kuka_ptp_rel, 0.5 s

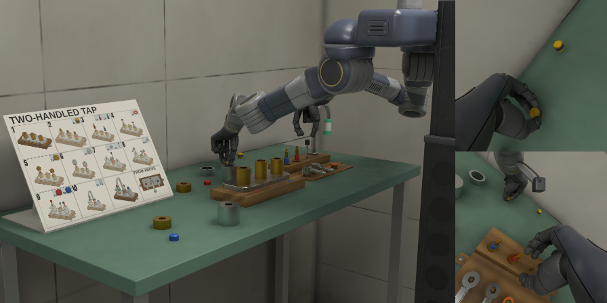R joints 57 62 -83 122 38 -89 53, 448 -177 134, 0 0 -100, 100 1 0, 31, tips 15 24 124, 24 70 126, 7 70 126, -10 40 66, -22 39 60. L joints -6 67 -66 36 42 -50 26, 681 -56 23, 0 0 -100, -94 33 0, 12, tips 15 -32 124, 24 -60 125, 6 -59 125, -10 -40 66, -21 -39 59. Torso joints 573. Base. Camera -679 1492 487, 65 -73 -20, -75 -66 0

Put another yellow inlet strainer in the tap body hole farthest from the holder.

R: PTP_REL {A1 0.04, A2 -0.10, A3 -0.15, A4 0.01, A5 -0.16, A6 0.07, A7 0.02}
L: PTP_REL {A1 14.00, A2 -1.84, A3 -2.93, A4 25.03, A5 -2.60, A6 -12.30, A7 5.86}
L: GRIP(0.0)
L: SET_thumb({thumb_x 0.7, thumb_y -1.2, thumb_z 0.0})
L: SET_index({index_x -0.8, index_y 3.1, index_z -1.1})
L: SET_middle({middle_x 0.1, middle_y 2.2, middle_z -0.3})
L: SET_ring({ring_x 0.1, ring_y 0.1, ring_z -3.7})
L: SET_little({little_x 0.6, little_y -0.1, little_z -3.3})
